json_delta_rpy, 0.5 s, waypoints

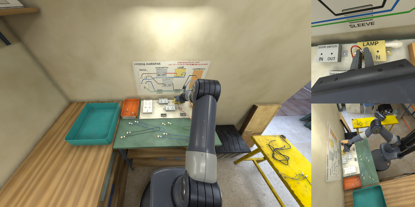R 743 -54 63, 64 16 -75, 24 -97 0, 10. Base. Head 0 45. Camera 23 153 728, 71 0 -71, 0 -100 0

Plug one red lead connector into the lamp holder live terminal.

{"arm": {"position": {"x": 0.0, "y": 0.0, "z": -6.0}, "rotation": {"roll": 0.0, "pitch": 0.2, "yaw": 0.0}, "grip": 0.00}, "base": {"forward": 0.3, "left": 0.2, "turn_left": 0.0}, "head": {"pan": -0.2, "tilt": 0.0}}
